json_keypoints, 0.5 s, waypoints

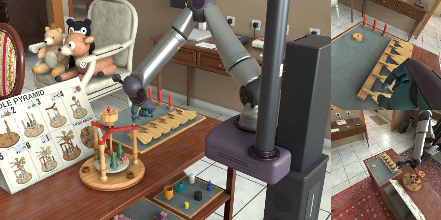R 562 70 115, 34 4 -94, 10 -99 0, 4, tips 15 33 124, 16 60 125, 6 44 73, -10 40 65, -21 39 59. Base. Camera -508 1060 790, 62 -67 -40, -73 -68 1
{"arm": {"points": [520.6, 65.2, 227.2, 560.5, 82.1, 114.6, 563.0, 57.9, 114.5], "thumb": [15.4, 32.6, 123.6], "index": [15.9, 60.0, 124.6], "middle": [6.4, 43.6, 73.5], "ring": [-10.0, 39.9, 65.2], "little": [-21.0, 39.0, 58.7]}, "base": [0.0, 0.0, 0.000]}

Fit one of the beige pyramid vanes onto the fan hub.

{"arm": {"points": [556.5, 55.6, 154.1, 596.4, 72.3, 41.2, 597.8, 43.5, 41.2], "thumb": [15.4, 29.7, 124.1], "index": [15.3, 63.2, 125.5], "middle": [6.3, 43.7, 74.5], "ring": [-10.2, 40.0, 66.6], "little": [-20.6, 38.7, 59.3]}, "base": [-0.1, -0.2, 0.000]}
